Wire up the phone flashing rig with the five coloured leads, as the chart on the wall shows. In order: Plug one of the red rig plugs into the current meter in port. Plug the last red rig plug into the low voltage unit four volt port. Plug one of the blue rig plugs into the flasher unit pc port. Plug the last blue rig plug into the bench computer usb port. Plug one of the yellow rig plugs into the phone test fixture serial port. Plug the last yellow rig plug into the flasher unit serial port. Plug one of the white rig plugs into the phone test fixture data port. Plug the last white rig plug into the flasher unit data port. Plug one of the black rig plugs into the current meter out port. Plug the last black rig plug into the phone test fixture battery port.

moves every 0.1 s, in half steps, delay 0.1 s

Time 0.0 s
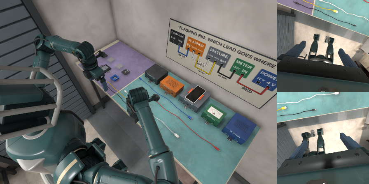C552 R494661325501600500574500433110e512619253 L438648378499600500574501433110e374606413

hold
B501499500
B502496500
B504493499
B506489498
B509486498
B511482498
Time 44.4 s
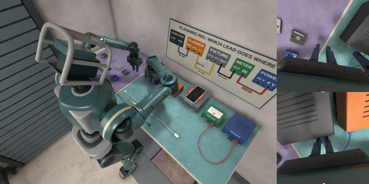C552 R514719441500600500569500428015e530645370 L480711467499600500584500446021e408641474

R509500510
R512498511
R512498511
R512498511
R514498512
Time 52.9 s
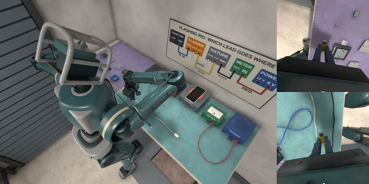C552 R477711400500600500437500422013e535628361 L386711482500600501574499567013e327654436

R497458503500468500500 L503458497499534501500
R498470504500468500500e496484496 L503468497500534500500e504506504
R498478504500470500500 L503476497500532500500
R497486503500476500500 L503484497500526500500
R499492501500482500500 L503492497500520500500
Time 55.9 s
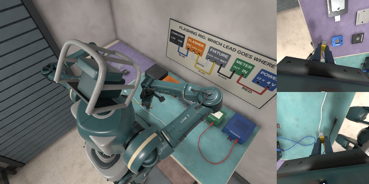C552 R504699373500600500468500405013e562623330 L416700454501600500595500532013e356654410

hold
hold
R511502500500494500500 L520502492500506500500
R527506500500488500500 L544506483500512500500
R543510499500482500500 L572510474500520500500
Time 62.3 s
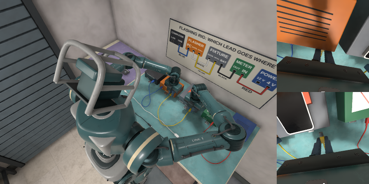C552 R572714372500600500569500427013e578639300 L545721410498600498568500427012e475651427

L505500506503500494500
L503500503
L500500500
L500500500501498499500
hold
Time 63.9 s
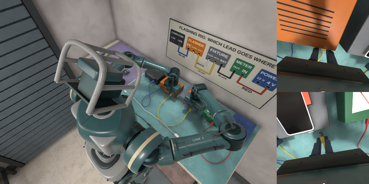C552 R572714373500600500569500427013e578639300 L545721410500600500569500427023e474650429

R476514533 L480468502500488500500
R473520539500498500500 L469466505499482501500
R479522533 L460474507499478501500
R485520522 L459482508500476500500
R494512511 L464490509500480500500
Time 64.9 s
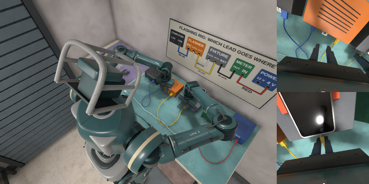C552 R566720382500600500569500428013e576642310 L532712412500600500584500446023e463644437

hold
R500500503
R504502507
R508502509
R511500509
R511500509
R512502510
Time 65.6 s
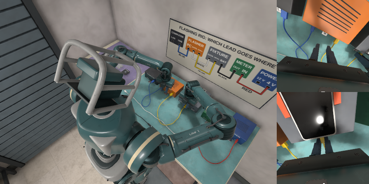C552 R567720383500600500569500428013e575643312 L532712412500600500584500446023e463644437

R512502510
R511502509
R512502510
R512502510
R514502512
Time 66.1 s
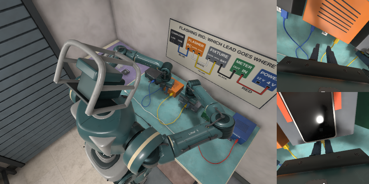C552 R568720384499600499569500428013e575643313 L532712412500600500584500446023e463644437

hold
R511502509
R512502510
R514502512
R515502513
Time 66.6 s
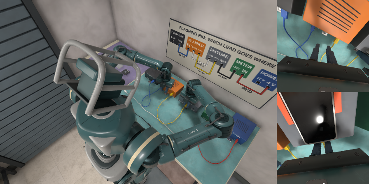C552 R569720385499600499569500428013e575644314 L532712412500600500584500446023e463644437

hold
R516502515
hold
hold
R504502504501500499500
R507502507504500496500
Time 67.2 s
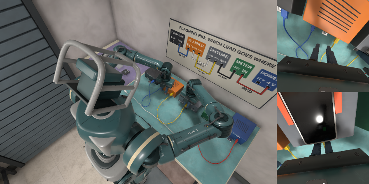C552 R569719385498600498569499428013e575644314 L532711412500600500584500446023e463644437

R504502504
R501502501
hold
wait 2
R499500499
R496500496
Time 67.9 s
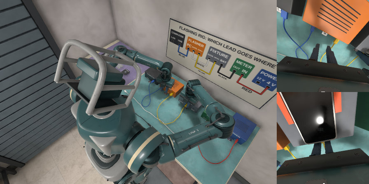C552 R569720385500600499569500428013e575644313 L532712412500600500584500446023e463644437

hold
hold
R499498499500500500500
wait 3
R500500500
hold
hold
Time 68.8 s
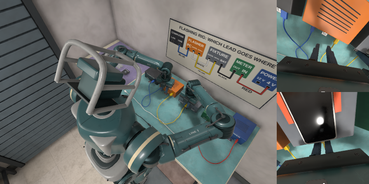C552 R569720385501600500569500428013e575643313 L532712412500600500584500446023e463644437

hold
R500500500500500500511
hold
hold
hold
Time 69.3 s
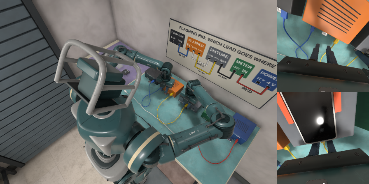C552 R569720385501600500569500428024e575643313 L532712412500600500584500446023e463644437

L500500500500500500497
R496492496499502501500 L491500503501496499500
R493482490499506501500 L479500503501490499500
R489474483499514501500 L461502509500482500500
R485470473500524503500 L447502514500474500500
R484474465501532501500 L439502516500470500500
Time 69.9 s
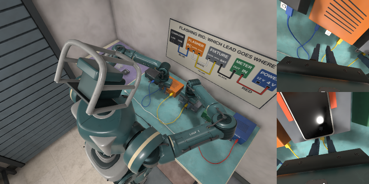C552 R568716383500600500566500424024e576642311 L528712413500600500588500452020e459644439

R483486458500536500500 L436502516500468500500
R482496454497538500500 L434504515500468500500
R483500453499538501500 L434502515500468500500
R483500453500538500500 L436502516500470503500
R483500453500540500500 L436502516500470503500
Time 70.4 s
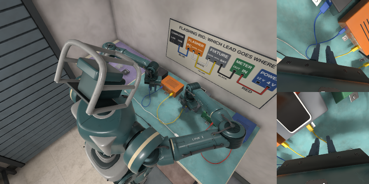C552 R563713372499600500538500407024e578639300 L511713417501600501598499480020e443643445

R483500453499540501500 L436502516500470500500
R483502453499540501500 L436502516500468500500
R482502451500538500500e500492459 L436502516499468501500
R482502451499538499500 L436502516499470501500
R483500453497540500500 L436502516500470500500e435496498
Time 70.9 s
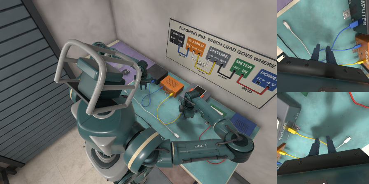C552 R559713359499600501502501400024e579638289 L494713421500600500600500508020e425644448

R483500453499540501500 L436504516501470501500
R483500453500540500500 L437504515501470501500
R483500453500538500500 L437502515499468501500
R483500453499538501500 L436502516499468501500
R483502453499540501500 L434502517500470500500
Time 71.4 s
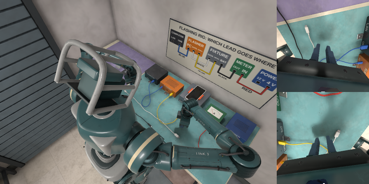C552 R554713346500600501466501406024e578638277 L477714424500600501593500536020e407644447

R483502453499540501500 L436502516500470500500
R480500453500538500500 L436502513500468500500
R484500460499534499500 L444502514501472501500
R487500468497526500500 L456502511501480501500
R494500481499516501500 L474502508499488501500
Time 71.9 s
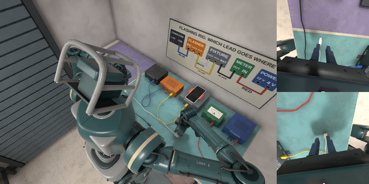C552 R550713334500600501435501424024e575640265 L460714428500600501579499561020e387647440

hold
hold
R500502500 L500500500
hold
hold
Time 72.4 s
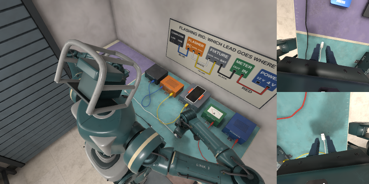C552 R549713332500600501430500429024e575641263 L456714429500600500576500565020e383647438

R499502501 L501502499
R496512507500502500500 L506514495500498500500
R491526511499504499500e510498526 L510528488500496500500
R488538514499506499500 L513540485500496500500
R490544515 L513546485500496500500
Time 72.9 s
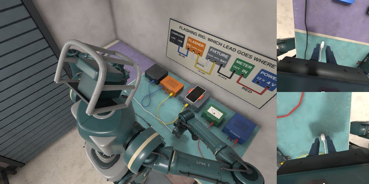C552 R548717333500600500429500430024e576641266 L458718427500600500575500566020e385648439

R491542511500504500500 L510544488500496500500
R496534507 L506536492
R497522503 L503524497500498497500
R499512501 L500512500
R500506500 L500504500500500500500
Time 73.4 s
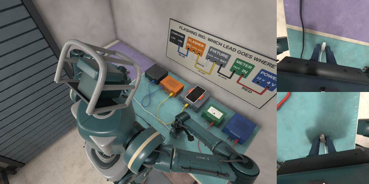C552 R546726335500600500427500431024e578644272 L460727425500600500573499568021e390650441

hold
hold
R500500500500500500476 L500504500500500500479
L500502500
hold
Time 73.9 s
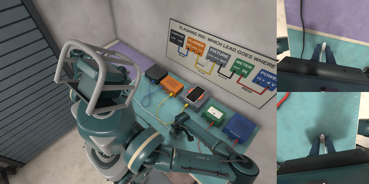C552 R546726335500600500427501431018e578645273 L459727425499600500573500568014e390650441

hold
hold
R501484501 L503486503
R501466501 L503466503
R501442499500496500500 L500440497500504500500
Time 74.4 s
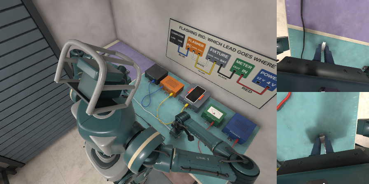C552 R546724336500600500427500432015e578644272 L460725425500600500573500568010e390650441

R503424494500490500500e491464476 L500422494500510500500e490474495
R506414492500482500500 L506414492500518500500
R509416489500474500500 L512414486500526500500
R512424486500468500500 L515422481500534503500
R513436485500464500500 L518432478500538503500
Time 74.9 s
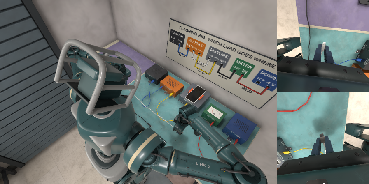C552 R548704333500600501439501421015e575637265 L462704423501600501583499556010e388644440

R513452485500462500500 L522448477500538500500
R515466486500460500500 L526466475500538500500
R517480492500460500500 L535482473500538500500
R523492498500462500500 L543492473500538500500e559480516
R528504504499462499500 L558502474500538500500e576480517
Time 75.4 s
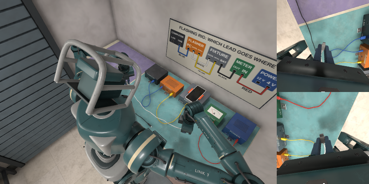C552 R552693330500600501470501404015e572636258 L469694416500600501597500524010e398639444

R532510511500462500500 L570508473499538499500e587482514
R536512518500462500500 L580514472499538499500e597488511
R540514523500462500500 L587514473500538500500e606496505
R541516527501462499500 L593516474500538500500e606502500
R543518531501462499500e509494527 L597518472499538499500
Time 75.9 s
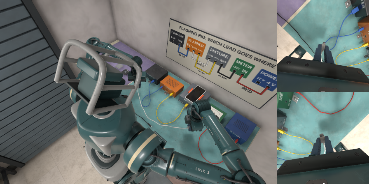C552 R561696334500600500505500400015e573636260 L490697409499600500599501488010e423635447

R541520535500462500500 L599520474499538499500
R541520538500462500500 L600522475500538497500
R541526541501462499500 L601528477500536497500
R542528543501464499500 L603530481500536497500
R545532545501466499500 L604532485501534499500
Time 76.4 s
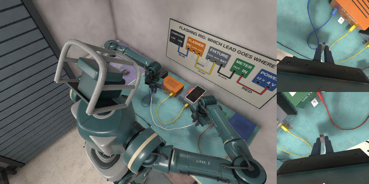C552 R572702344500600500540500408015e576636269 L516703403500600500589500455010e450638442

R545534548501466499500 L604536488501532499500
R545538548503468500500 L602540490499530499500
R544536547500472500500e507508551 L598538491499528499500
R537530540500476500500e504506545 L581532496500522497500
R526522528501482499500 L558524498501516499500
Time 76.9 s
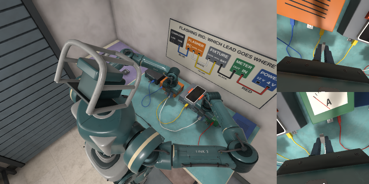C552 R584712357500600500564500423015e579639282 L543713400499600499573500431010e473646429

R514512515 L530512500501508499500
L508504500
L500500503
hold
hold
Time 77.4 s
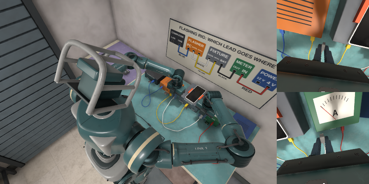C552 R587714360500600501568500427015e579640287 L549715400500600500569500428010e479649424

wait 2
L510502493
L520506484
L532514473
L537520469
L531522474
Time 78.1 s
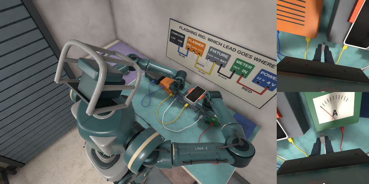C552 R587714360500600501568500427015e579640287 L553716397500600500569500428010e482650420

L522520485
L512512495
hold
hold
hold
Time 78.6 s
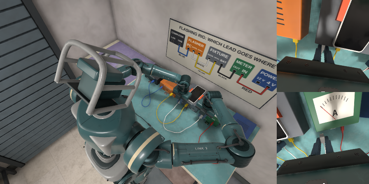C552 R586714360500600501568500427015e579640287 L558720393500600500569500428010e487653414

hold
L506500503
L510500507
L510500507500502500500
L511500509
L512500510
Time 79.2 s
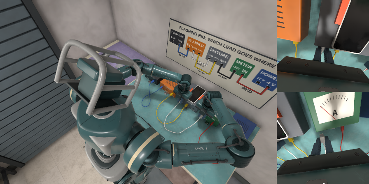C552 R586714360500600501568500427015e579640287 L559720394500600500569500427010e487653413

L511500512
L512502513
L514502515
hold
L511502512
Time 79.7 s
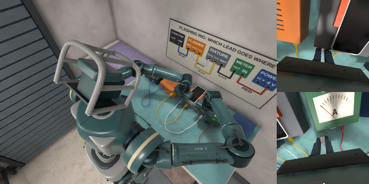C552 R586713359500600501568500427015e579640287 L560720395499600499568500427010e488653411

L511502512
L515502513
hold
hold
L504502504500500497500
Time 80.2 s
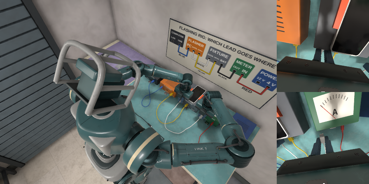C552 R586713359500600501568500427015e579640287 L560720395498600499568501427010e489654410

L504502504502498496500
L501502501503498494500
L499500499
L497500497
hold
